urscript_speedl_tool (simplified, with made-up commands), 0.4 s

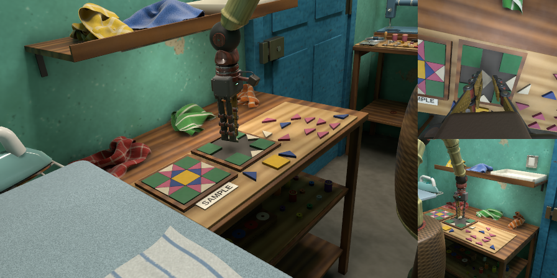R 29 447 977, 0 100 0, 50 0 86, 26. Camera 1273, -4 43 90, 100 9 0

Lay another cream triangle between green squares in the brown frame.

speedl(in_tool([0.010, -0.148, 0.010, -0.01, 0.01, 0.50]), a=5)
rq_move(215)
